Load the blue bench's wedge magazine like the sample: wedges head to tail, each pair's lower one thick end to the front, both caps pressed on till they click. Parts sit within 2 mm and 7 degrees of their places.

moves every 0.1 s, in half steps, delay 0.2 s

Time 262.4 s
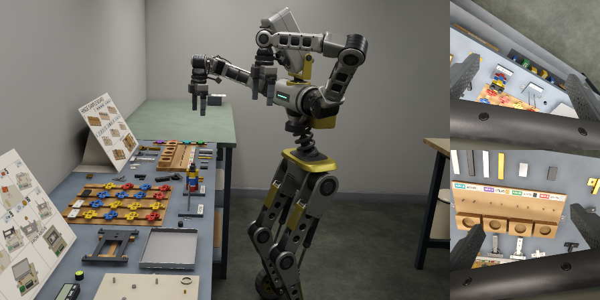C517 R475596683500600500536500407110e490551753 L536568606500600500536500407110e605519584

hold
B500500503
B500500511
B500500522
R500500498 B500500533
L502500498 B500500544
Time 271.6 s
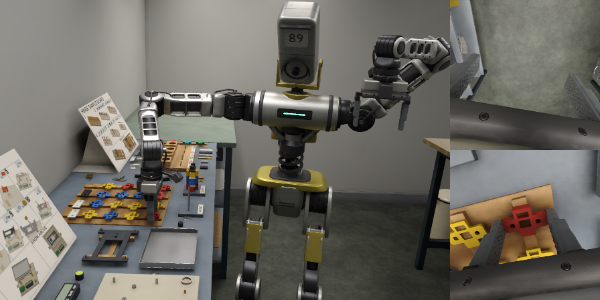C517 R450650538500600500499500400054e438573606 L610568524500600500598500479110e666519569

R519418513
R533414525500498500500
R548420533
R563438543500498500500
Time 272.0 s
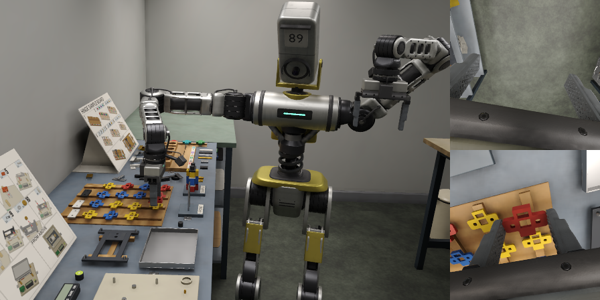C517 R453635540500600499499499400054e438571610 L611568524500600500598500479110e666519569

R572456550502498500500
R576482550
R570504548
R554516535500498498500
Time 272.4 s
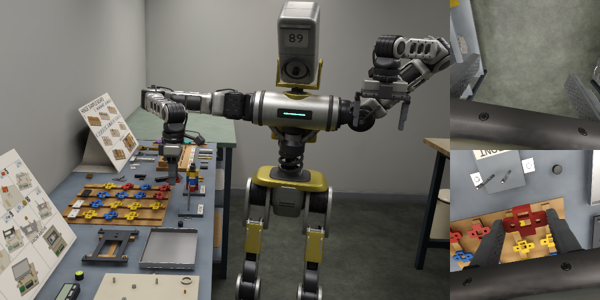C517 R467623549499600499501499400054e438570615 L611568524500600500598500479110e666519569

R533518523
R515514510
hold
R500500500
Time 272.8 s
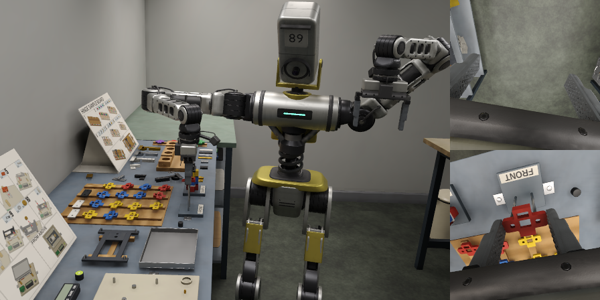C517 R477626556500600500502500400054e438571617 L611568524500600500598500479110e666519569

hold
R500500500
R500506500
R500514500
R500516500
R500516500
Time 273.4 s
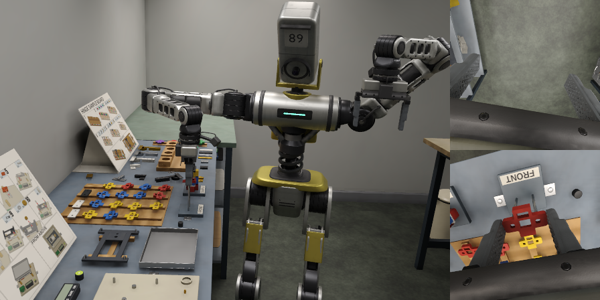C517 R477627556500600500502500400054e438571617 L611568524500600500598500479110e666519569

R500524500
R500534500
R500544500
R500550500
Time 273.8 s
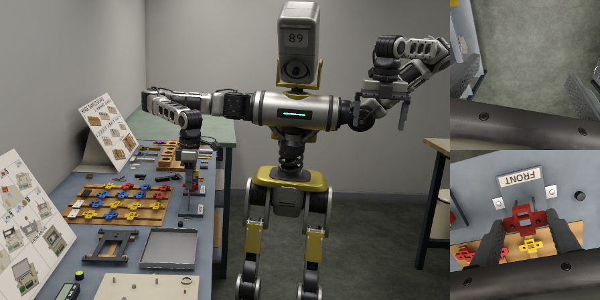C517 R477631556500600500502500400054e438572617 L611568524500600500598500479110e666519569

R500554500e499500490 Le498500500
R500554500
R500542500
R500530502
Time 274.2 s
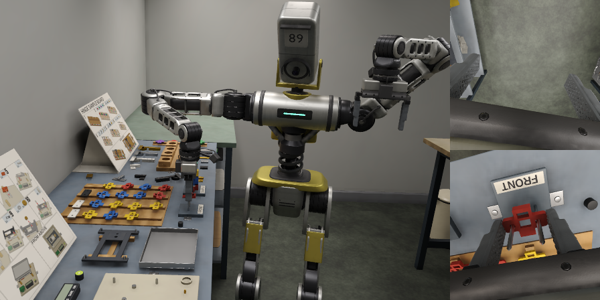C517 R477641556500600500502500400054e438573615 L610568524500600500598500479110e666519569

R500516500
hold
hold
hold
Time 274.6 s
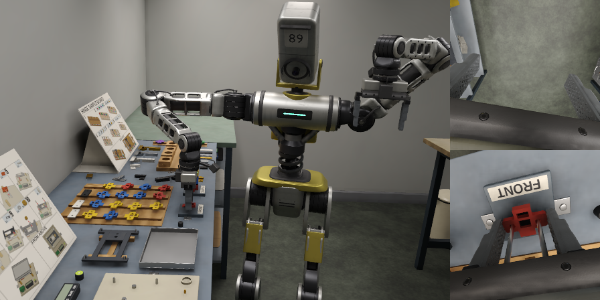C517 R477648556500600500502500400054e438574614 L610568524500600500598500479110e666519569

R500498500500500500510
hold
R500500500
hold
R492494501
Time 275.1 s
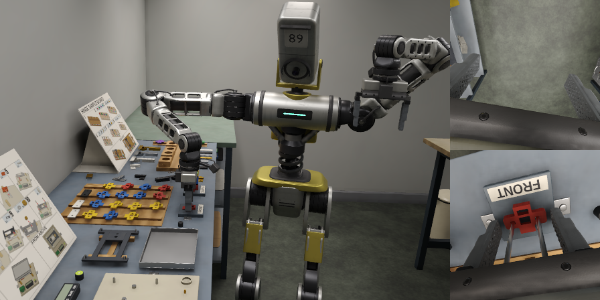C517 R477648556500600500502500400064e438574614 L611568524500600500598500479110e666519569

R478482501
R457474506
R437472520
R424476540500498500500
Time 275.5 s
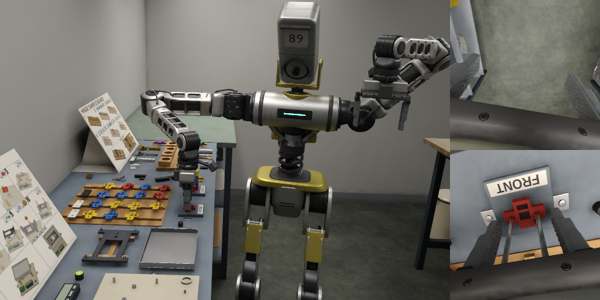C517 R475646556500600500502500400064e438574616 L611568524500600500598500479110e666519569

R423486560500496502500
R432496570500496502500
R442504573502496500500
R453508562502496500500e531518573
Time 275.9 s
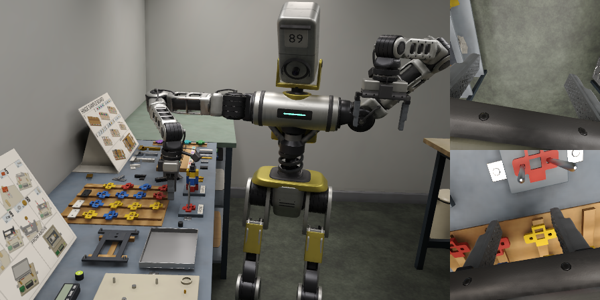C517 R460642565500600499503499400064e440576633 L610568524500600500598500479110e666519569

R466510544
R481508524
hold
R498500502
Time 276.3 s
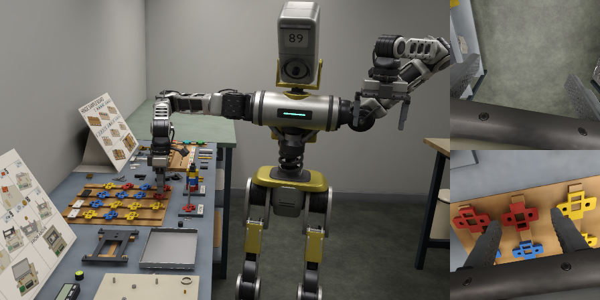C517 R450643578500600499506499400064e446579649 L610568524500600500598500479110e666519569

hold
hold
R500516500
R500532500
R500534500
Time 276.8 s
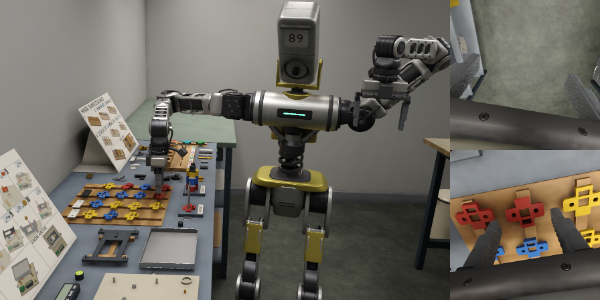C517 R449643579500600500506500400064e447579651 L611568524500600500598500479110e666519569

R500528500
R502516500
hold
R500500500
